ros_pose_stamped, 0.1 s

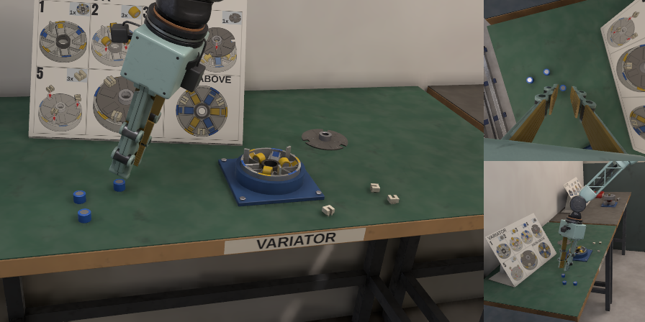R 859 535 65, 18 27 -94, 87 -48 3, 35. Camera -11 604 529, 84 -26 -47, -25 -96 7
pose: {position: {x: 0.8586, y: 0.5348, z: 0.0650}, orientation: {x: -0.848, y: -0.502, z: -0.150, w: 0.072}}
gripper: {position: 0.0349}

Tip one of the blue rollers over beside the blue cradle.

pose: {position: {x: 0.8588, y: 0.5412, z: 0.0580}, orientation: {x: -0.850, y: -0.495, z: -0.157, w: 0.090}}
